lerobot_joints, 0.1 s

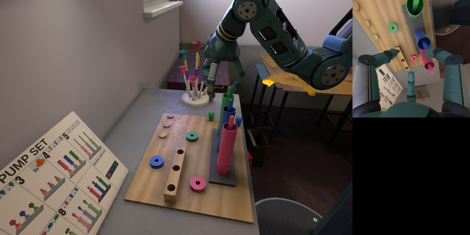R joints -32 21 112 -36 -107 -138, 454 166 291, 0 1 -100, -88 48 0, 70, tips 0 -43 153, 38 22 152, -37 22 152. Torso joints 840. Base. Camera 278 686 549, 44 -70 -56, -85 -52 -2
{"j1.pos": -32.5, "j2.pos": 21.0, "j3.pos": 112.3, "j4.pos": -35.9, "j5.pos": -107.5, "j6.pos": -137.5, "grip.pos": 47, "thumb_x.pos": 0.0, "thumb_y.pos": -43.3, "thumb_z.pos": 152.6, "index_x.pos": 37.9, "index_y.pos": 21.9, "index_z.pos": 152.2, "middle_x.pos": -37.2, "middle_y.pos": 21.5, "middle_z.pos": 152.2, "t1.pos": 839.8, "forward.pos": 0.0, "left.pos": 0.0, "turn_left.pos": 0.0}

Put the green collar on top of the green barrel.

{"j1.pos": -28.2, "j2.pos": 22.3, "j3.pos": 106.2, "j4.pos": -37.6, "j5.pos": -105.6, "j6.pos": -131.9, "grip.pos": 48, "thumb_x.pos": 0.0, "thumb_y.pos": -43.5, "thumb_z.pos": 152.6, "index_x.pos": 38.3, "index_y.pos": 21.7, "index_z.pos": 152.3, "middle_x.pos": -37.2, "middle_y.pos": 21.4, "middle_z.pos": 152.3, "t1.pos": 839.7, "forward.pos": -0.1, "left.pos": 0.0, "turn_left.pos": 0.0}
